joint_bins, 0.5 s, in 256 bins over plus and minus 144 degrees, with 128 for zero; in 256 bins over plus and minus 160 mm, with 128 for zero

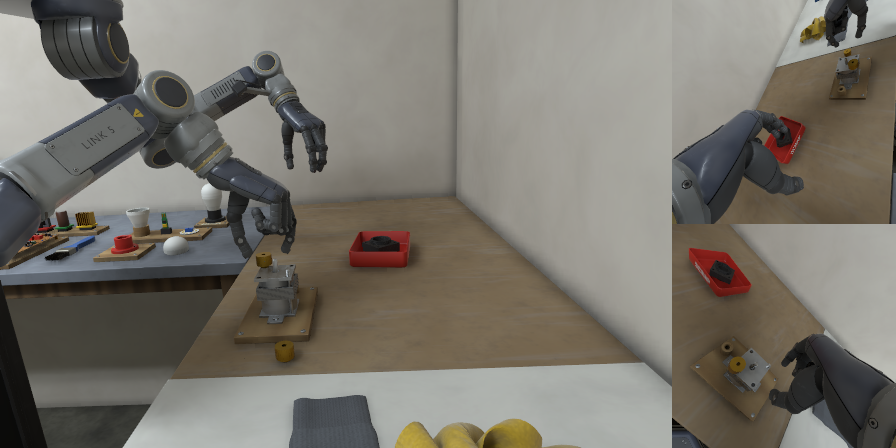R joints -15 39 -55 92 7 -88 45, 397 155 133, 0 -1 -100, 88 47 -1, 25, tips 15 19 124, 15 75 125, 6 43 74, -10 41 64, -22 40 58. L joints 107 56 -60 92 85 -95 -52, 322 500 206, 0 0 -100, -88 48 0, 74, tips 15 -2 124, 24 -92 126, 6 -91 126, -10 -40 66, -21 -39 59. Torso joints 628. Base. Camera 692 -389 326, -31 91 -26, 95 30 -6

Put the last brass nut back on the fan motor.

142 126 128 130 143 136 100 67 128 128 128 128 128 128 128 128 128 128 127 129 129 127 130 128 128 128 128 128 128 128 197 128 128 128 128 128 128 128 128 128 128 128 128 128 128 128 128 128 128 128
